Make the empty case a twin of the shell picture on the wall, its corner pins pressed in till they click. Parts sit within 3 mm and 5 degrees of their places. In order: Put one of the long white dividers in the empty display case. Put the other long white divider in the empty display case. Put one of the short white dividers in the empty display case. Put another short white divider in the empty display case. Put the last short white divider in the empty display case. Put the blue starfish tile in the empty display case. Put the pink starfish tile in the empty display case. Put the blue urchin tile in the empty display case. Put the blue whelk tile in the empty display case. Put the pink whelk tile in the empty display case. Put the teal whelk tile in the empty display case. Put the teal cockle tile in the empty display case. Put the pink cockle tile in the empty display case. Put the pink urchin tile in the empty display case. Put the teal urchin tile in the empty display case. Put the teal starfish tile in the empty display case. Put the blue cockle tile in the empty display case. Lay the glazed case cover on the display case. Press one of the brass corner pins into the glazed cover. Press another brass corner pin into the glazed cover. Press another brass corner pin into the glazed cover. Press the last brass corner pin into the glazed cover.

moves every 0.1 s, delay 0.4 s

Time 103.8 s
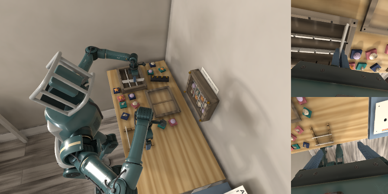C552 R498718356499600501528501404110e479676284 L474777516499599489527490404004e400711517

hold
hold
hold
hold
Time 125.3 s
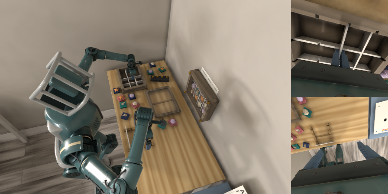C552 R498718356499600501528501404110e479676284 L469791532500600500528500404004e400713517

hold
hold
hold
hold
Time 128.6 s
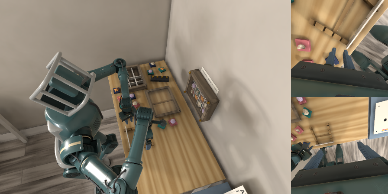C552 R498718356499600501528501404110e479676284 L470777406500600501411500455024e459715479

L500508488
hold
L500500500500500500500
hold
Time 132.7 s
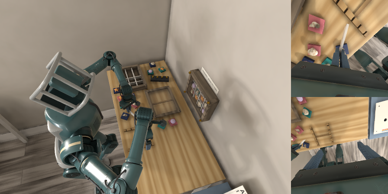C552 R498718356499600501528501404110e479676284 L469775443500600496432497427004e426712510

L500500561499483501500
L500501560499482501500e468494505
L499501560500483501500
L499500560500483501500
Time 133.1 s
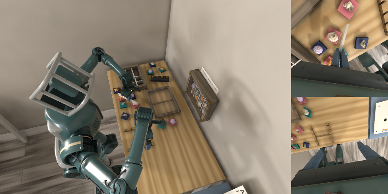C552 R498718356499600501528501404110e479676284 L468775467500600494452495412004e406711516

L499500561500483502500
L499500560500482502500
L499500560500483501500
L499500560499483501500
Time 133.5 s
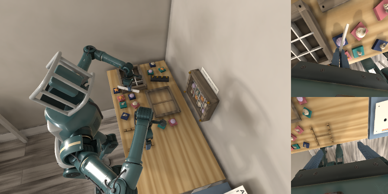C552 R498718356499600501528501404110e479676284 L467775492500600492475493403004e395710517

L499500561499483502500
L500501560500483502500
L500502556501484502500
L500507542500488501500
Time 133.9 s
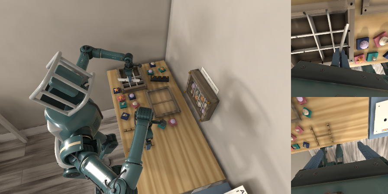C552 R498718356499600501528501404110e479676284 L466775521500600490503490401004e392710518

L500511526500492501500
L500509512
L501504504501499500500
L500501500
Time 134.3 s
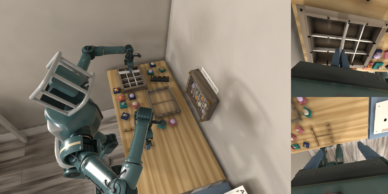C552 R498718356499600501528501404110e479676284 L465776543500599489526489404004e398711517

hold
hold
hold
hold
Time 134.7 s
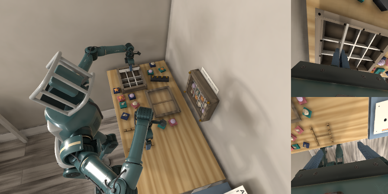C552 R498718356499600501528501404110e479676284 L465778546500599489529490405004e400712517

L500504500
L500507499e501498500
L500507499
L500504500
L500503500
L501501501
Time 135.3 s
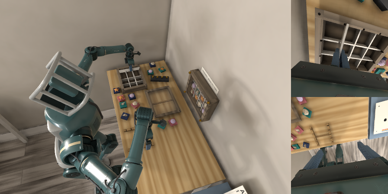C552 R498718356499600501528501404110e479676284 L465780546500599489529490405004e400712517

L502500501
L501500500500500499500
L500501499501501497500
L500502500501501497500
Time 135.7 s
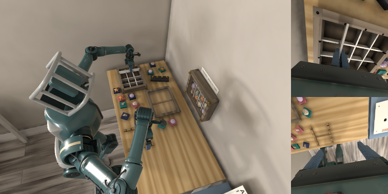C552 R498718356499600501528501404110e479676284 L465781545500599489529490405004e401712517

L500502500501500498500
L500502500
L500504500
L499506500
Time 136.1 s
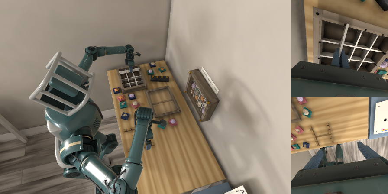C552 R498718356499600501528501404110e479676284 L466782546502599490528490404004e399712517

L500506500
L500505500
L500503500
L500503500
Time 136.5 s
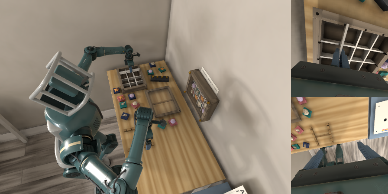C552 R498718356499600501528501404110e479676284 L466783546503600491528490404004e399712517

L500502501
L499502503
hold
L499501503
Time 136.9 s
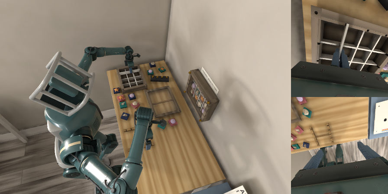C552 R498718356499600501528501404110e479676284 L466784546503600491528490404004e399713517

L499500502500500500500
hold
L499500502504500501500
L500501501508500502500
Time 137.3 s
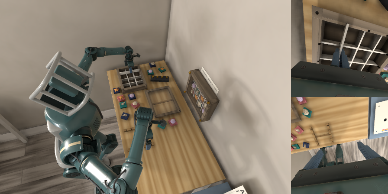C552 R498718356499600501528501404110e479676284 L465785546503599490528490405004e399713517

L500503501507500502500
L499504500504500501500
L499505500
L499505500501500500500
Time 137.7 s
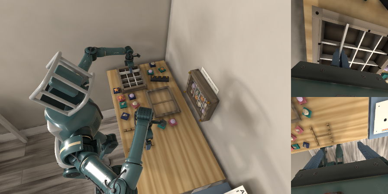C552 R498718356499600501528501404110e479676284 L465785546502600495528495404004e399712517

hold
hold
hold
L500501500500500502500
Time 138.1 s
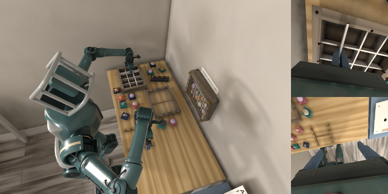C552 R498718356499600501528501404110e479676284 L465787546501600499528499404004e398713517

L500501500499500504500
L500502500
hold
L500501500
L501501501
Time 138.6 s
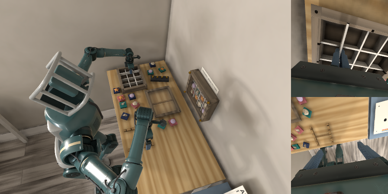C552 R498718356499600501528501404110e479676284 L465787546499600499528500404004e400713517

L502501501
L501501501500500499500
L500502500501500498500
L500502500501500497500
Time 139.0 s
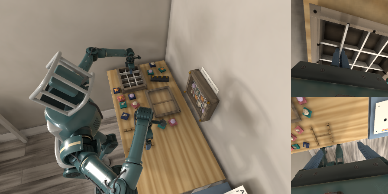C552 R498718356499600501528501404110e479676284 L465788546497600498528499404004e401713517

L500502500
hold
L500501500
hold
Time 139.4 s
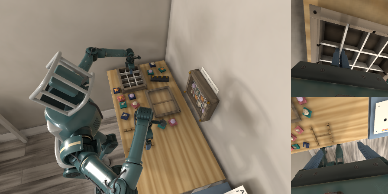C552 R498718356499600501528501404110e479676284 L465788546500600500528500404004e400713517

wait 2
L500504500
L500507500
L500507500
L500504500
L500502500
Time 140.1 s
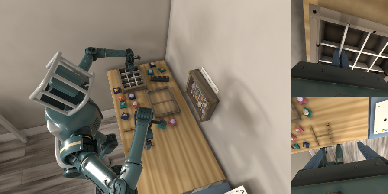C552 R498718356499600501528501404110e479676284 L465789546500600499528499404004e400713517

hold
hold
L499501500500500500516
hold
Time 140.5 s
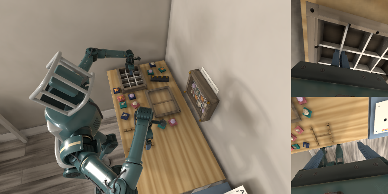C552 R498718356499600501528501404110e479676284 L465791546500600500528499404004e400714517

L500501500
hold
hold
hold
L500489500
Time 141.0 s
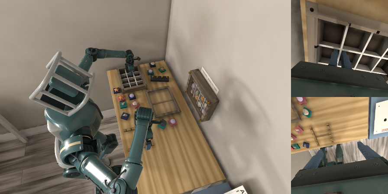C552 R498718356499600501528501404110e479676284 L465791546500600500528499404020e400714517

L499477499
L495465492500497500500
L490462482500494500503
L482472469500489500500
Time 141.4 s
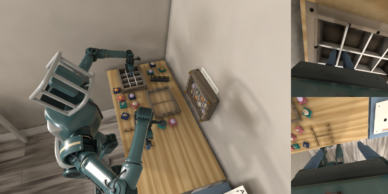C552 R498718356499600501528501404110e479676284 L465789546500600499528499404020e400714517

L475486459500486500500
L471496453499484500500
L471498451499483500500
L471498451499483501500
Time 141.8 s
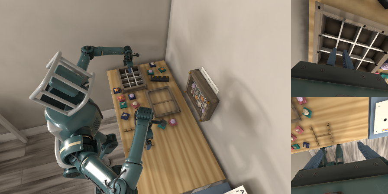C552 R498718356499600501528501404110e479676284 L460776537500600500539500408023e390710517

L471498451499483501500
L471498452499483500500
L473499454499485500500
L479502465499488501500e484501496
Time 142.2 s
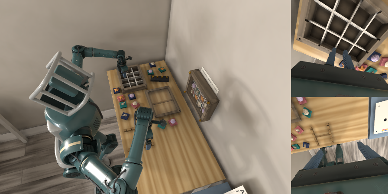C552 R498718356499600501528501404110e479676284 L450775520501600501557500418023e375708516

L486506476499492501500e491502498
L493506488e496501500
Le499499501
hold
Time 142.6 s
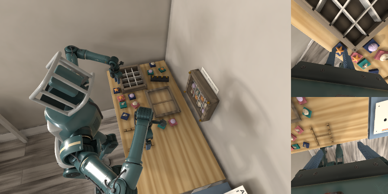C552 R498718356499600501528501404110e479676284 L439774502500600501573500431023e366707513

hold
hold
L500500500500499500500
hold
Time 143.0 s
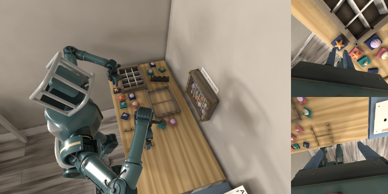C552 R498718356499600501528501404110e479676284 L438776499500600501575500434023e365707512

L500500500500500500500
hold
hold
L500509500
L500519501
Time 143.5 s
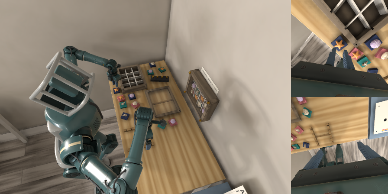C552 R498718356499600501528501404110e479676284 L438776499500600501575500434023e365707512

L500526501
L500526500
L499521500
L500514500
L500507500
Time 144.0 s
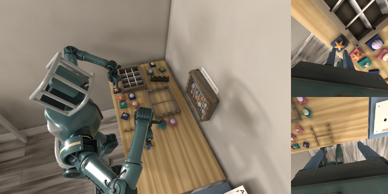C552 R498718356499600501528501404110e479676284 L438781500500600501575501434023e367708513

hold
hold
L500500500500500500477
hold
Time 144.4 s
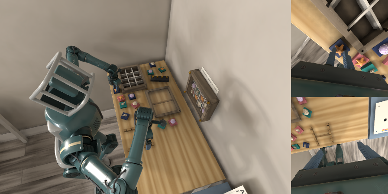C552 R498718356499600501528501404110e479676284 L438789499500600501575501434023e369708514

hold
hold
hold
hold
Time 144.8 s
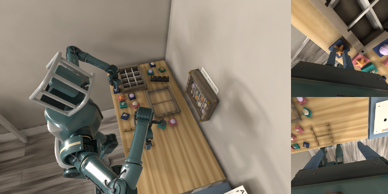C552 R498718356499600501528501404110e479676284 L438788499500600501575500434012e369708514

L500489501
L500475501
L502460504500504500500
L503454508501510500500
L507466517501522501500
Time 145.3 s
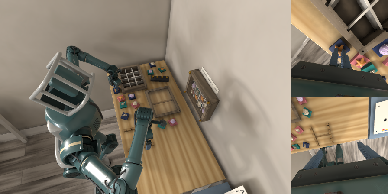C552 R498718356499600501528501404110e479676284 L438787500500600501575501434011e368708514

L510484525502532501500
L512496529502537502500
L512499530502538502500
L512500530502538502500
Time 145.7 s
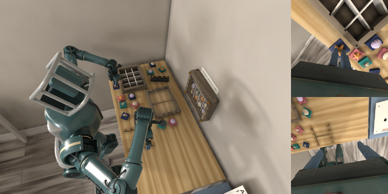C552 R498718356499600501528501404110e479676284 L438772502500600501568501427011e365707513

L512500530502538502500
L512500530502538502500
L512500529502539502500
L511500529502538503500
